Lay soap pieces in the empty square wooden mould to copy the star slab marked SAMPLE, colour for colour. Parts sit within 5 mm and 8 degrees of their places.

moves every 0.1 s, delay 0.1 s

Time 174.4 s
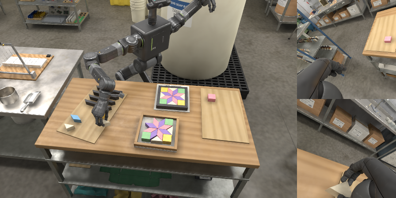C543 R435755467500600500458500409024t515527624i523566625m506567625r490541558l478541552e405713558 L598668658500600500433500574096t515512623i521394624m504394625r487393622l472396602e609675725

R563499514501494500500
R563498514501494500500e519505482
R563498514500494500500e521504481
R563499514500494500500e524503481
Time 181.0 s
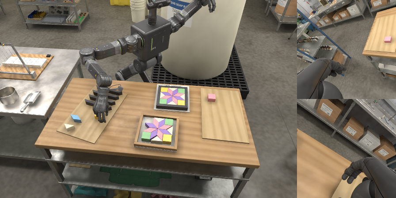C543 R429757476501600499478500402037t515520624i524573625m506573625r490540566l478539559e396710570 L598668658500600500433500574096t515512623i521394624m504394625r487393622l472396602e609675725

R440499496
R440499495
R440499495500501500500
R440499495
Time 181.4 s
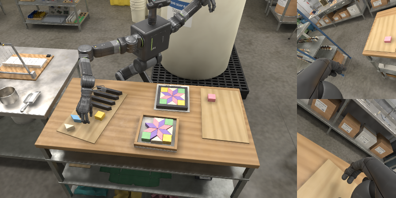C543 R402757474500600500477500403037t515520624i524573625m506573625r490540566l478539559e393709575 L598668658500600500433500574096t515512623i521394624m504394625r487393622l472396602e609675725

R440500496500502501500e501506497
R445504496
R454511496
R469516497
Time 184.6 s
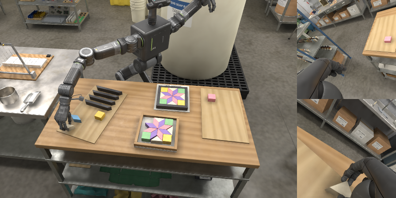C543 R374771472500600500476500403025t515527624i523567625m506567625r490540563l479539558e395713571 L598668658500600500433500574096t515512623i521394624m504394625r487393622l472396602e610675725

Rr500500497l501500498
Rr500500497l500500498
Rl500500498
hold
R501493500r500501498l500501498
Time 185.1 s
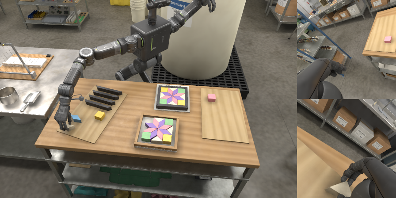C543 R374771472500600500476500403024t515527624i524566625m506566625r490540560l479539554e395712571 L598668658500600500433500574096t515512623i521394624m504394625r487393622l472396602e610675725

R501482500
R507469500500499500500
R516459500500497500500t500506499r500501499l500501499
R529461499500492500500
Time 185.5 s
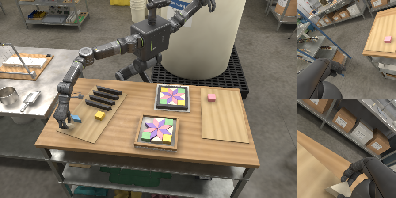C543 R375764472500600500477500403024t515527624i524566625m506566625r490541558l478540552e394711573 L598668658500600500433500574096t515512623i521394624m504394625r487393622l472396602e610675725

R540473498500486500500
R547487498501481500500
R550495498501479500500
R551498498500479500500
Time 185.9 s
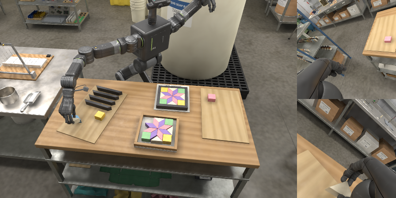C543 R390755471500600500495500400024t515527624i524566625m506566625r490542557l478541552e394711573 L598668658500600500433500574096t515512623i521394624m504394625r487393622l472396602e610675725

R550499499500479500500
R550499499500479500500
R550499498500479500500
R551499498500479499500
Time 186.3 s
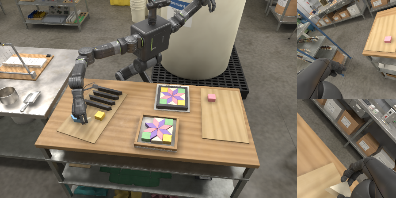C543 R406755471499600500520500402024t515527624i524566625m506566625r490542557l478541552e395711571 L598668658500600500433500574096t515512623i521394624m504394625r487393622l472396602e610675725

R550499498500479499500
R550499498500479500500
R549499498500479500500
R550499498500479500500
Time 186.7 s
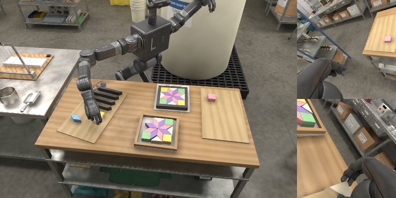C543 R424755470500600500546500411024t515527624i524566625m506566625r490542557l478541552e398712566 L598668658500600500433500574096t515512623i521394624m504394625r487393622l472396602e610675725

R550499498500479499500
R550499499500479500500
R549499499500479500500
R549499499500479500500
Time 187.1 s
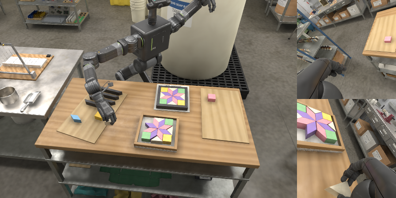C543 R443755469500600500568500427024t515527624i524566625m506566625r490542557l478541552e404713559 L598668658500600500433500574096t515512623i521394624m504394625r487393622l472396602e609675725

R550499498500479499500
R550499498500479500500
R550498498500479500500e531500476
R550498499500479500500
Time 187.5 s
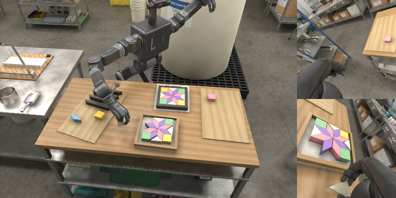C543 R461755469500600500586500449024t515527624i524566625m506566625r490542557l478541552e414715550 L598668658500600500433500574096t515512623i521394624m504394625r487393622l472396602e609675725

R550498499500479500500
R548501499500481500500
R546503499500484500500
R537507499500489500500
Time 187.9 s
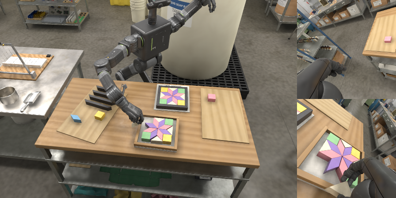C543 R480755468500600500596500474024t515527624i524566625m506566625r490542557l478541552e427715542 L598668658500600500433500574096t515512623i521394624m504394625r487393622l472396602e609675725

R525510500
R512510501
R504505501
hold
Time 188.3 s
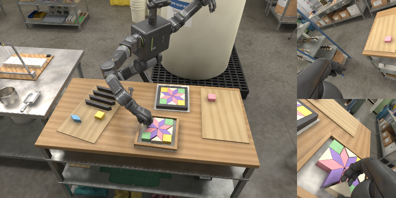C543 R490759467500600500599500483024t515527624i524566625m506566625r490542557l478541552e435716538 L598669658500600500433500574096t515512623i521394624m504394625r487393622l472396602e610675725

hold
hold
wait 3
R499499502
hold
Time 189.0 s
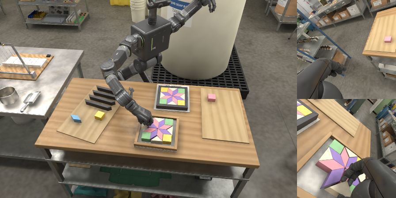C543 R491759467500600500599500483024t515527624i524566625m506566625r490542557l478541552e435717538 L598668658500600500433500574096t515512623i521394624m504394625r487393622l472396602e609675725

hold
hold
R501505500500500502500
R501510500499500503500
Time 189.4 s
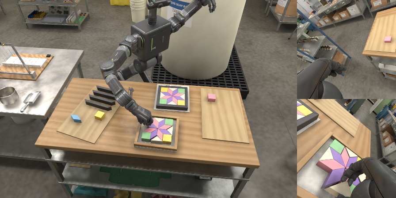C543 R490760468500600500599500483024t515527624i524566625m506566625r490542557l478541552e435717538 L598668658500600500433500574096t515512623i521394624m504394625r487393622l472396602e609675725

R502512500
R503509500
R504506500
R506503500
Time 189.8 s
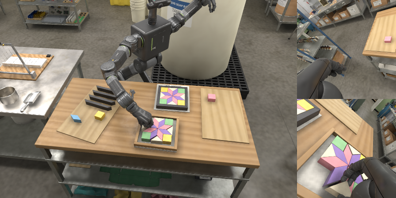C543 R491764467498600499599502483024t515527624i524566625m506566625r490542557l478541552e436718538 L598668658500600500433500574096t515512623i521394624m504394625r487393622l472396602e610675725

R505501500
R504501500t500505499i499498500m500498500
R502500500t500502500i500499500m500499500
Rt500499500i500501500m500501500
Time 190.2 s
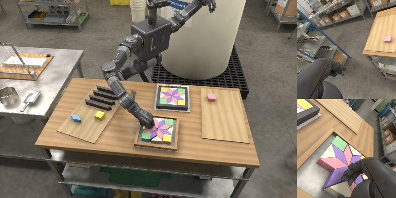C543 R493765467498600499599502483024t515527624i524567625m506566626r490542557l478541552e437718538 L598668658500600500433500574096t515512623i521394624m504394625r487393622l472396602e609675725

Rt500499500
Rt500498500i500502500m500502500
Rt500498500i500503500m500503500
Rt500495500i500505500m500505500r500500501l500500501
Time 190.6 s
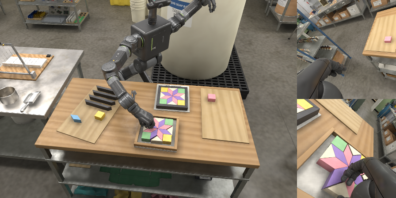C543 R493765467498600499599502483029t515525625i524569625m506569626r490542557l478541552e437718537 L598668658500600500433500574096t515512623i521394624m504394625r487393622l472396602e609675725

Ri500503500r500498503l500500503
Ri500502500r500499506l500499503
Rl501497504
Rr500500504l501498503
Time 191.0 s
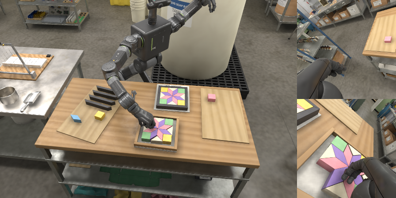C543 R493765467498600499599502483036t515521625i524572625m506572626r490540562l478540555e437718537 L598668658500600500433500574096t515512623i521394624m504394625r487393622l472396602e609675725

Rl501499503
Rr500500502
Ri499500500
Rl500501501
hold
R497492502
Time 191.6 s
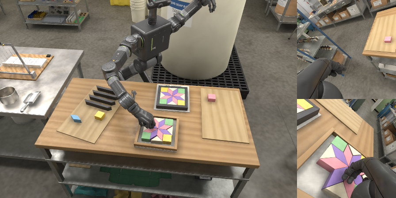C543 R493765467498600499599502483037t515520625i523572625m506573626r490540565l479539559e437718537 L598668658500600500433500574096t515512623i521394624m504394625r487393622l472396602e610675725

R491480504l500500501
R478474509500501500500
R462479516500503500500
R449489521500504500500t500495500i500505500m500505500
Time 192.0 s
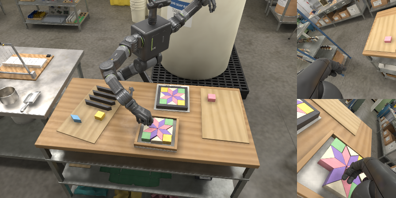C543 R488759469498600499598502482037t515520625i523572625m506573626r490540566l479539560e434717539 L598669658500600500433500574096t515512623i521394624m504394625r487393622l472396602e609675725

R443495523501505499500t500490500i500511500m500511500
R442498523501506499500t500490500i500511500m500511500
R443499523501506499500
R445499523500505500500
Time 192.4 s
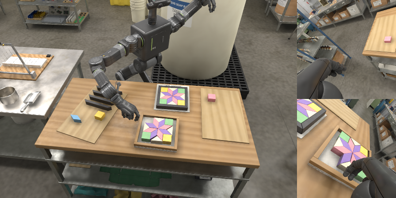C543 R463757478499600500597501474058t515510625i523584625m506584626r490540566l479539560e411715552 L598668658500600500433500574096t515512623i521394624m504394625r487393622l472396602e609675725

R445499523500505500500e464494534
R444499523501506500500e468497534
R444499522501506499500
R444499522501505499500
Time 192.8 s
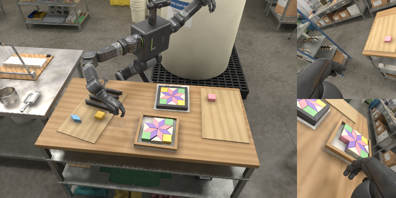C543 R445757486499600500595501468060t515510625i523584625m506585626r490540566l479539560e402713562 L598668658500600500433500574096t515512623i521394624m504394625r487393622l472396602e610675725

R444501522500505500500
R449505521500505500500
R457511518500504500500
R471516512
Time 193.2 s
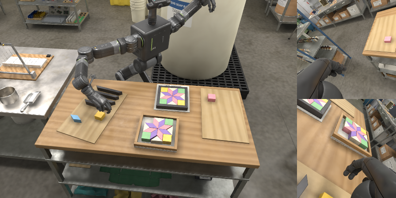C543 R424758494500600500592500462060t515510625i523584625m506585626r490540566l479539560e393712575 L598668658500600500433500574096t515512623i521394624m504394625r487393622l472396602e609675725

R485518506
R497515501
hold
hold
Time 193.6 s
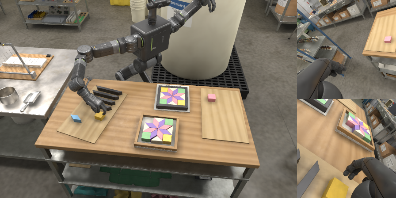C543 R418765496500600500592500461060t515510625i523584625m506585626r490540566l479539560e391712579 L598668658500600500433500574096t515512623i521394624m504394625r487393622l472396602e610675725

R501499500
hold
hold
hold
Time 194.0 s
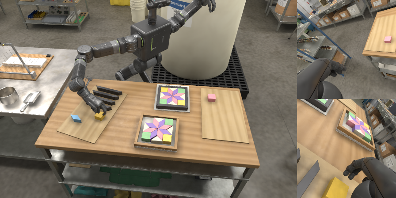C543 R418765497500600500592500461060t515510625i523584625m506585626r490540566l479539560e391712579 L598668658500600500433500574096t515512623i521394624m504394625r487393622l472396602e610675725

hold
R503499499
hold
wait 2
R500507501
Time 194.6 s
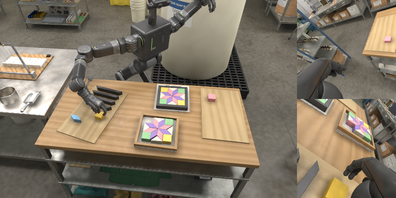C543 R418765496500600500592500461060t515510625i523584625m506585626r490540566l479539560e391712579 L598668658500600500433500574096t515512623i521394624m504394625r487393622l472396602e610675725

R500515501
R500517501501501500500
R501513500
hold
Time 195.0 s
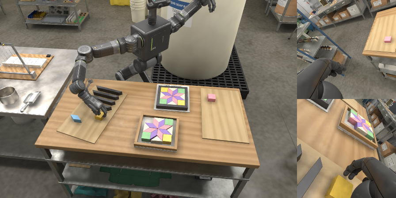C543 R418770497500600501592500460060t515510625i523584625m506585626r490540566l479539560e391713578 L598668658500600500433500574096t515512623i521394624m504394625r487393622l472396602e610675725

R501502500
hold
Rt500506500i500494500m500494500
Rt500512500i500489500m500488500
Rt500504499i500499500m500499499
